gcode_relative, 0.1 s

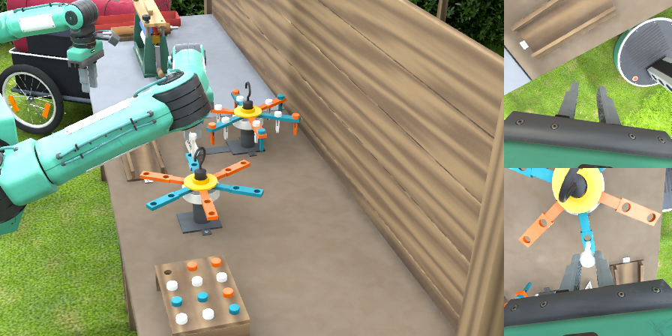R 607 11 211, 1 0 -100, -97 25 -1, 21. L 438 343 256, 1 -1 -100, -77 -64 0, 28. Base. Camera -44 -1518 1038, 42 77 -49, 88 -47 1

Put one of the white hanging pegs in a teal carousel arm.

T1 G91 G1 X-0.3 Y-1.0 Z-6.0 A0.0 B0.0 C0.0 S0.0
